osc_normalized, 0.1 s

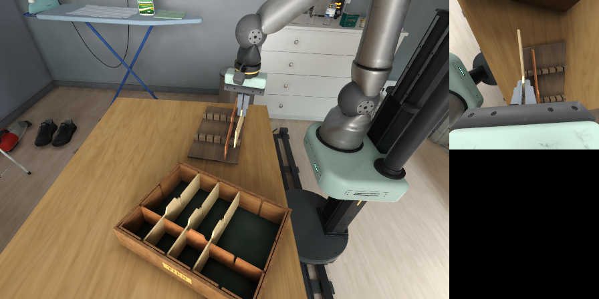R 409 65 164, 0 0 -100, 98 -20 0, 3. Camera 467 672 547, -1 -75 -67, -100 -2 5

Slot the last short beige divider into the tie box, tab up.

[0.001, 0.146, 0.002, -0.009, 0.001, -0.023, 0.99]
